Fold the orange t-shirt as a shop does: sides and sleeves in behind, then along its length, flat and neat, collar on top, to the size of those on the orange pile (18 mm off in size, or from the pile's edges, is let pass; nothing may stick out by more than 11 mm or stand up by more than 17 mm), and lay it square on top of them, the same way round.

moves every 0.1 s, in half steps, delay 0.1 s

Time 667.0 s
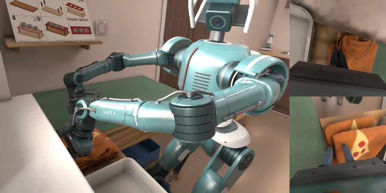C523 R446617418522595476565468431032e467560497 L446617367463593496437478575004e528546332

R500510500
R500500500
hold
hold
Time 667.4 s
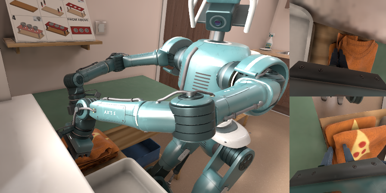C523 R446618418522595477565468431032e467561497 L446617367463593496437478575004e528546332

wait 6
R500502500
R500502500500500498500
R500506500
R500508500
hold
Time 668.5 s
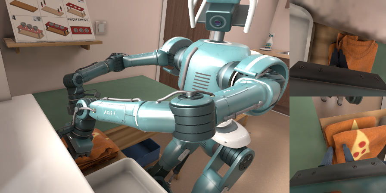C523 R446618418523594477565467431032e467561497 L446617367463593496437478575004e528546332

R500510500
hold
R500500500
hold
hold
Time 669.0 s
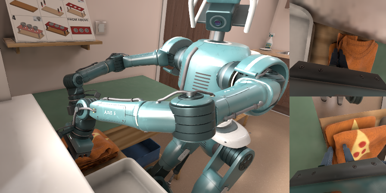C523 R446619418523595477565467431032e467561497 L446617367463593496437478575004e528546332

hold
hold
hold
R500500500500500500468
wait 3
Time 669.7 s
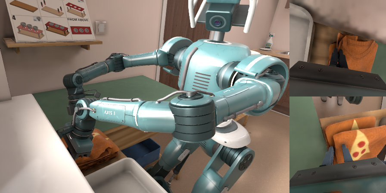C523 R445618418523594477565467431023e467561497 L446617367463593496437478575004e528546332

R500502500
hold
hold
hold
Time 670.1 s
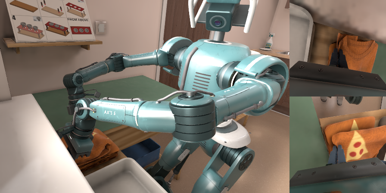C523 R446618417523594476565467431004e467561497 L446617367463593496437478575004e528546332

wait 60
R500502502
R500500502
R500498502
R500496502
R500496502500500502500 L502500502502500498500
R501498504
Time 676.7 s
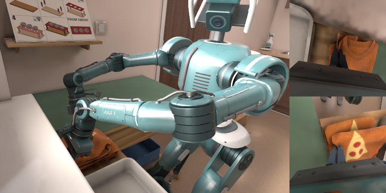C523 R446617418523594476564467431004e467560497 L446617367463593496437478575004e528546332

L502502502502500498500
R503500505 L503502503
R503500505 L503500503500502498500
R503500505 L505500503500502498500
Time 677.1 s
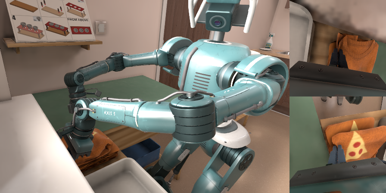C523 R446617418522595476565468431004e467560498 L446617368464593498437478574004e528546332

R505500505 L505500505502500498500
R507500508 L505500505503500497500
R507500508 L507500508
R505500507 L507500508
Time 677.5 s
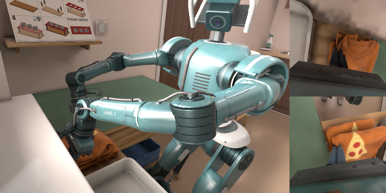C523 R447617419522595476565468431004e468560500 L447617369466594499437478575004e528546331

R505500507 L507500508502502498500
R505500507 L505500505
R505500505 L505502505
R503500505
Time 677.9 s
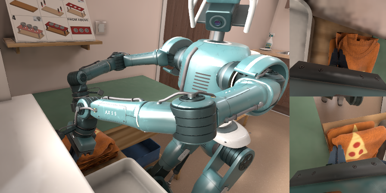C523 R448617421522595476565468431004e468560501 L449617370467594500438478575004e528546331

hold
hold
hold
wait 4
R498500502498500498517
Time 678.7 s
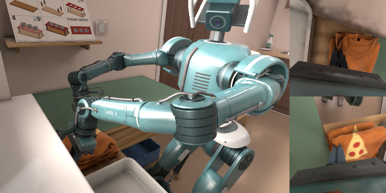C523 R448617422522595476565467431004e468560502 L449617370467594500438478575004e528546331

R495500503495500495500
R495500505493500492500
R495500505493500494500
R497502503
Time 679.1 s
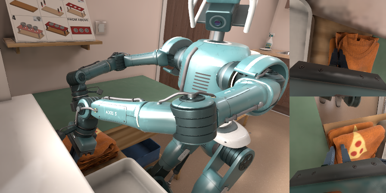C523 R448617422526593473563463432021e468561503 L449617370467594500438478575004e528546331

hold
R500502500500500498500
hold
hold
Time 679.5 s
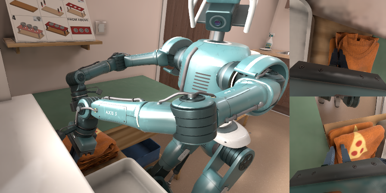C523 R447617423527592472563461433021e469561503 L449617370467594500438478575004e528546331

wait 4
R500502500
R500504500
R500506500
R500508500
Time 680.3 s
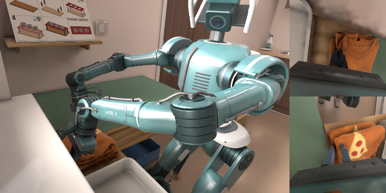C523 R447618423527592472563461433021e469562503 L449617370467594500438478575004e528546331

R500508500
R500508500
R500508500
R500510500500500502500
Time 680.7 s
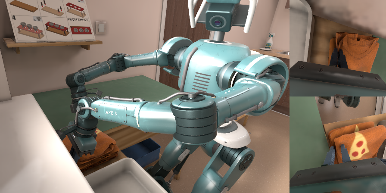C523 R447619422527592472563461433020e469562503 L449617371467594500438478575004e528546331

L500500500
R500500500500500500500
hold
hold
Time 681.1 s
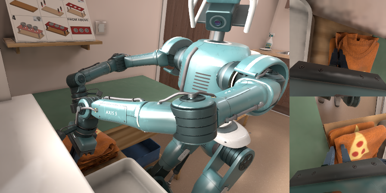C523 R447619422526592471563461433021e469562503 L449617371467594500438478575004e528546331

hold
hold
hold
R500502502
R500504502
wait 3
R502506500500500498480
hold
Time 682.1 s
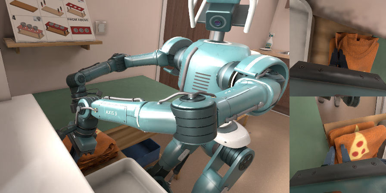C523 R447619423526592471563461433020e469562503 L449617370467594500438478575004e528546331

hold
hold
hold
hold
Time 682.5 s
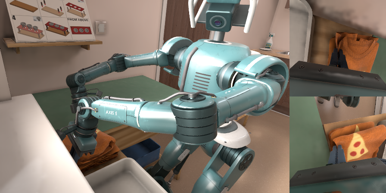C523 R448619422527592471563460433004e469563503 L449617370467594500438478575004e528546331

R500506500502500500500
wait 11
R500502500
R500498500502500500500
R500496502
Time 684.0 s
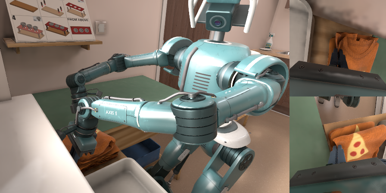C523 R448619422527592472563461433003e469563503 L449617371467594500438478575004e528546331

R502494502502500502500
R502494502502500502500 L500500502500500498500
R502496502 L502500502
R503498503 L502500502502500498500
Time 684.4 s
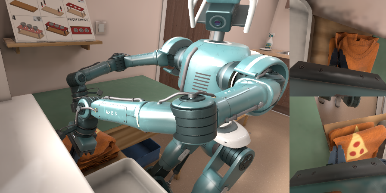C523 R448618423526593473563462432003e469562503 L449617371468595500437478575004e528546331

R503500503 L503502503503500497500
R505500503 L505502505503500497500
R505500505 L505502507503500497500
R505500505 L505500505
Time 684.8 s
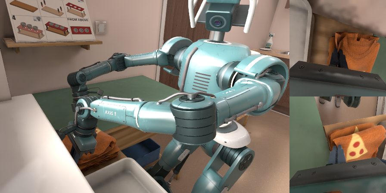C523 R449618423526593473563462432003e469562504 L450617371469595502437478575004e528546331

R503500505 L505500505502500498500
R503502503
R503500503 L503502503500500498500
hold
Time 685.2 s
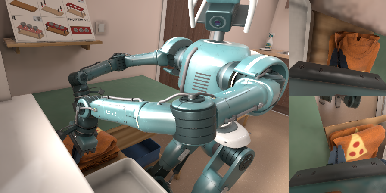C523 R449618424526593473563462432003e469562505 L450617372470595503437478574004e528547331

hold
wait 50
R500500498502500502500
R501498496503500503500
R501496494505500505500
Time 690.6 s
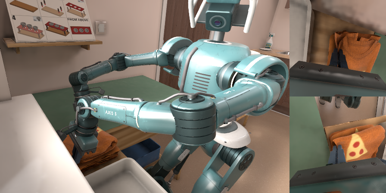C523 R450618424525593473563463432003e469562505 L451617372471596503437478574004e528547331

R501494494505500505500
R502494492505500505500
R502494492507500506500
R502494492507498506500
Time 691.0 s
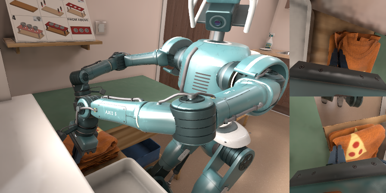C523 R450616423522595476564468431003e469561504 L451617372471596503437478574004e528547331

R502494492505498505500
R501494494505500505500
R499496496
R500498498502500502500
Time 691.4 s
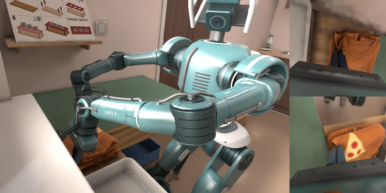C523 R450615421518596481566473430003e468559501 L451617372471596503437478574004e528547331

hold
R500500500
hold
hold
R498500500502500500532
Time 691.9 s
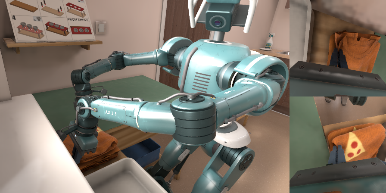C523 R450615421517597481566475430003e468559501 L451617372471596503437478574004e528547331

R494500499502500502500
R492500500503500503500
R492502500503500503500
R494502501503500503500
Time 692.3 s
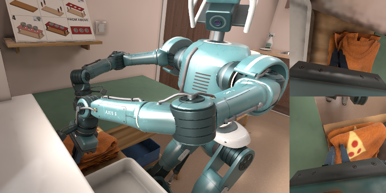C523 R449615421516597483567476429022e467559500 L451617372471596503437478574004e528547331

R494504499503500503500
R496504499502500502500
R500506500
hold
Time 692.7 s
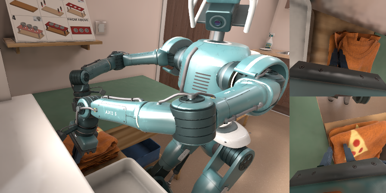C523 R448616421515598485567479429035e467559499 L451617372471596503437478574004e528547331

hold
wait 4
R500502500
R500506500
R500508500
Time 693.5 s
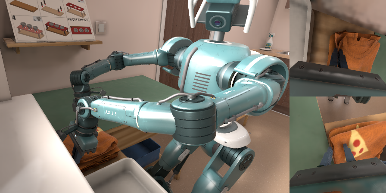C523 R448616421514598485567479429035e467559499 L451617372471596503437478574004e528547331

R500508500
R500510500
R500512500
R498512500
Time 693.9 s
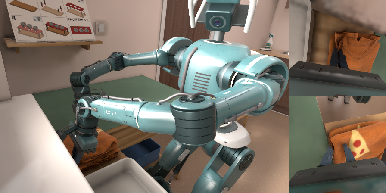C523 R448618421514598485567479429035e467560499 L451617372471596503437478574004e528547331

R498510500
R500510502
R500510502
R500500500
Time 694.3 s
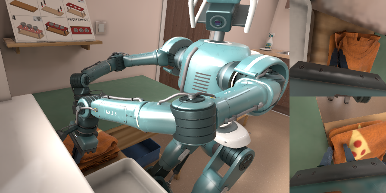C523 R448619421515598484567478429036e467560499 L451617372471596503437478574004e528547331

hold
hold
hold
hold
hold
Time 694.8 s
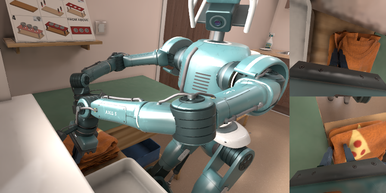C523 R448619421515598484567479429036e467560499 L451617372471596503437478574004e528547331

R500504502
hold
R500506502498500498500
R500508502497502495500
R500508502497502495500
R500508502497500497500
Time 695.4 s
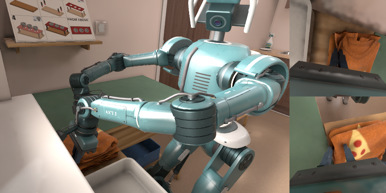C523 R448619421516597482566476429036e468561499 L451617372471596503437478574004e528547331

hold
hold
hold
R500508498500500498485
R503510495499500496500
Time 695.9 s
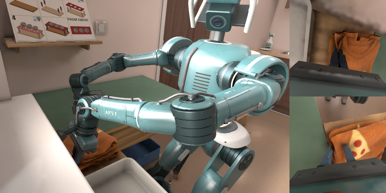C523 R448619421517597481566474429036e468561500 L451617372471596503437478574004e528547331

R506510493
R505510497499500496500
R505510497
R504510499
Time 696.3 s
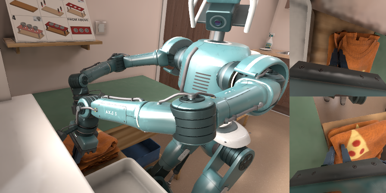C523 R448619420519596480565472430022e468562499 L451617373471596503437478574004e528547331

hold
hold
R507510497498498498490
R510510494497498497490
R511510494497498497490
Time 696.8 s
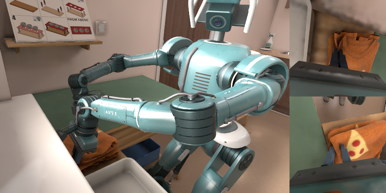C523 R449619420520595478565470430017e468562499 L451617373471596503437478574004e528547331

R506512499500498498494
R504512501500500498494
hold
R502512502
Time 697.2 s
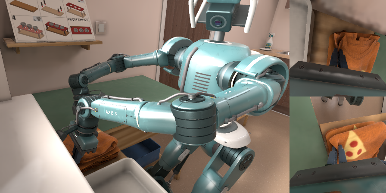C523 R450619419521595477565468431007e468562500 L451617372471596503437478574004e528547331

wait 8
R502510502
R502508502
R499504504
R499500506504500501500
R499500506
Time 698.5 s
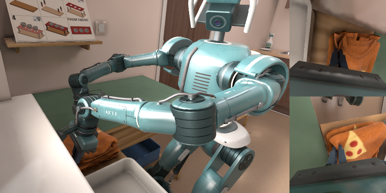C523 R449618419522595477565468431006e468562500 L451617372471596503437478574004e528547331

R501500506
R500500508
R500500508502500500490
R502502509
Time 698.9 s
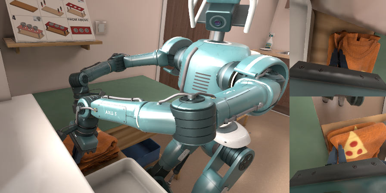C523 R450618421521595478565469431006e468562501 L451617372471596503437478574004e528547331

R505502507
R503502507
R503502505
hold
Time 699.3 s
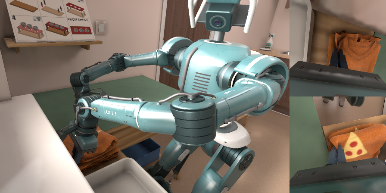C523 R450618422521595478565470430005e468562502 L451617372471596503437478574004e528547331

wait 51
R500500502
hold
R502498502 L500500500
R502496502498500500500
R502494502
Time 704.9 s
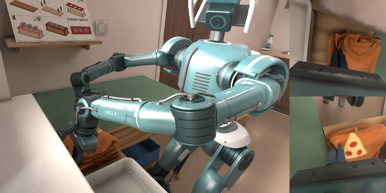C523 R451618422521595478565470430005e469562502 L451617372471596503437478574004e528547331

R501496504 L502500500502500500500
R503498505 L502500500502500498500
R503498503 L503500503
R505498503
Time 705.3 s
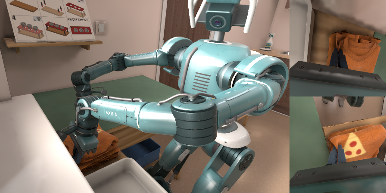C523 R451617423521595477565469431005e469561504 L451617373472596504436478574004e528547331

R505498505 L503500503500500498500
R505500505 L504500501502500498500
R505500505 L504500501502500498500
R505500505 L504500501
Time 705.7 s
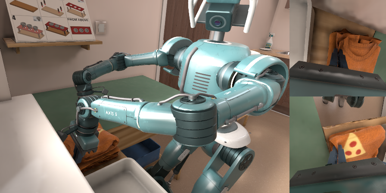C523 R452617424521595477565469431005e469561505 L452617373472596505436478574004e528547331

R505500505 L503500503
R503500505
L502500500500500498500
R502500502
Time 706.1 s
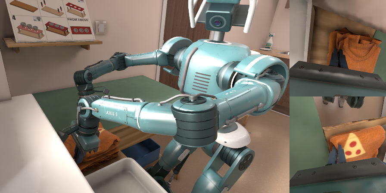C523 R453616425521595477565469431005e470561506 L453617374473596506436478574004e529547331

hold
hold
hold
R500500498500498500521
hold
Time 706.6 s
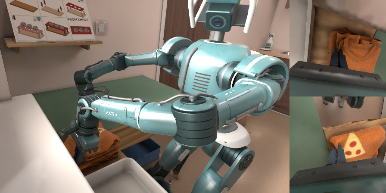C523 R453616425521595477565469431005e470561506 L453617374474596506436478574004e528547331

R498500500502500500500
R493500503503500503500
R493500505503500505500
R494498507503500505500
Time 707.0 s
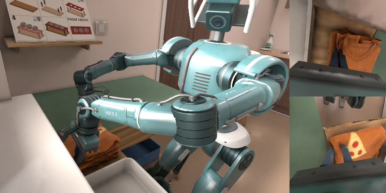C523 R453617425521596479566470431026e469561505 L453617374474596506436478574004e528547331

R494496507
R495496505503500503500
hold
hold
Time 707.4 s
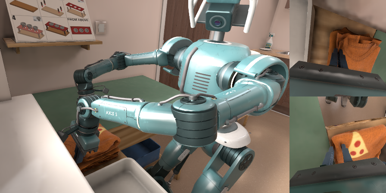C523 R451616426518596481566474430026e469560506 L453617374474596506436478574004e528547331

R500500500
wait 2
R500498502500502500500
R500494502
R498490502500504498500
R498488502502506498500
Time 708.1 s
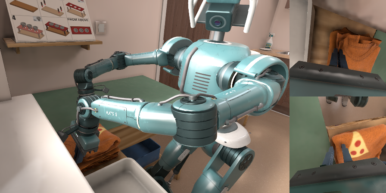C523 R451615426518597481566474429026e469560506 L453617374474596506436478574004e528547331

R495486503502510498500
R495482503502510498500
R495482503502510498500
R496482501502510498500
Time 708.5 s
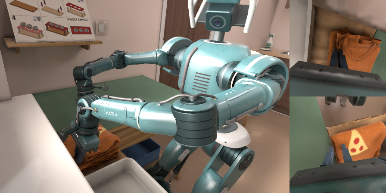C523 R450612427518597481561475425026e469559506 L453617374474596506436478574004e528547331

R496484501504512499500
R494484499504516499500
R495484497504524499500e497486497
R495484497505530497500
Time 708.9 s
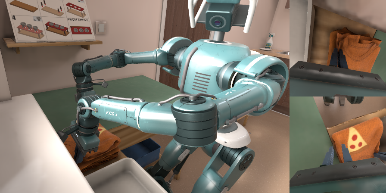C523 R449609427517597482554476419026e469557506 L453617374474596506436478574004e528547331

R494484499505534495500
R493482496505534495500
R491480494505534497500
R491482494507534497500
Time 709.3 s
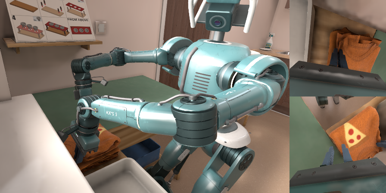C523 R448605427515597482532478408026e468555505 L453617374474596506436478574004e528547331

R491484494507534497500
R489484494505534497500
R489484494505534495500
R489484494505534495500
